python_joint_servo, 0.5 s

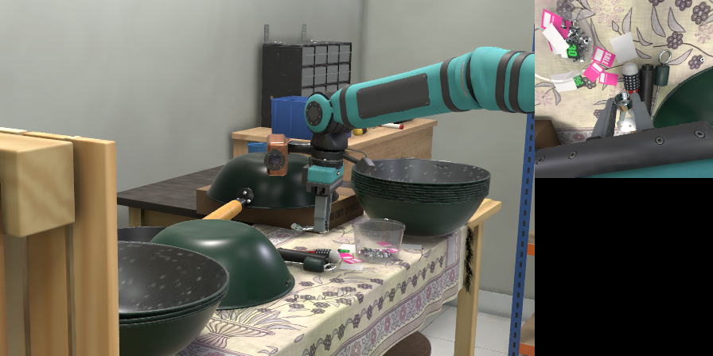R joints -24 24 80 2 73 -35, 824 345 77, 2 5 -100, -85 53 0, 25. Camera -719 845 492, 95 -24 -20, -24 -97 2
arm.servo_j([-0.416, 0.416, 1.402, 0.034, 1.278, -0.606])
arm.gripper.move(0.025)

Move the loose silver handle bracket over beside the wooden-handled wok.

arm.servo_j([-0.375, 0.538, 1.291, 0.002, 1.305, -0.636])
arm.gripper.move(0.000)
